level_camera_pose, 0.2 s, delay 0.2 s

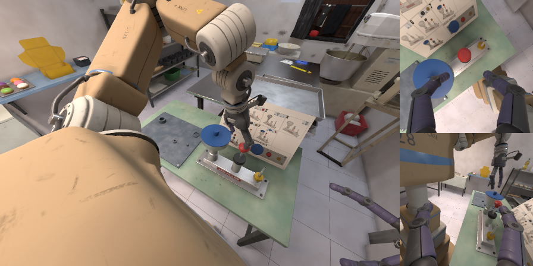R 308 342 58, -91 14 39, 36 -16 92, 126, tips 0 -74 146, 0 74 147. L 134 344 305, 28 95 11, 37 0 -93, 66, tips 0 41 146, 0 -41 146. Base. Head 54 47. Camera 1438, 0 73 69, 100 0 0
R577586265409514539536484592126t500500500i500500500 L534586326528595511537500407066t500500500i500500500 B500500500 E500500

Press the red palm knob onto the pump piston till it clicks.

done
